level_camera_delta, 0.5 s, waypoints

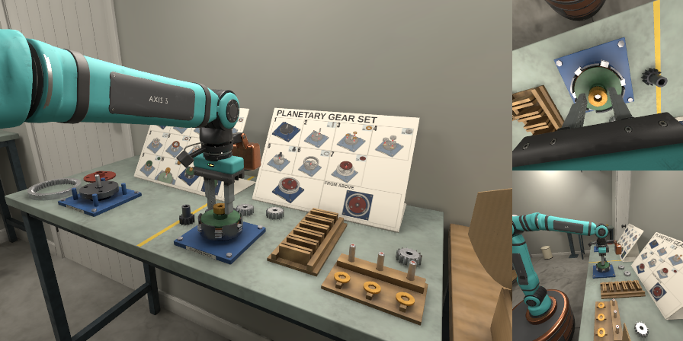R -86 319 680, 0 100 0, -84 0 54, 41. Camera 406, 0 32 95, 100 1 0

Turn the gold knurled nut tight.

R500500500500353500500
